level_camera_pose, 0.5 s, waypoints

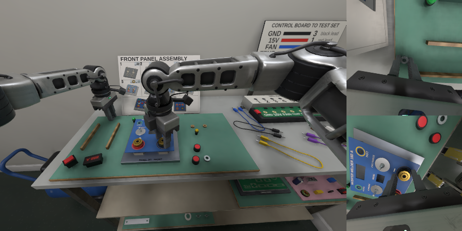R -35 298 260, 0 100 0, 61 0 -79, 39. L -304 350 454, 0 100 0, -12 0 -99, 21. Base. Camera 376, 0 60 80, 100 0 0
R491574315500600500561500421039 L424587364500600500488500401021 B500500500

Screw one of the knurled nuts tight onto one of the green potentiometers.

R497568314500600499584500446039 L431578358500600500531500405012
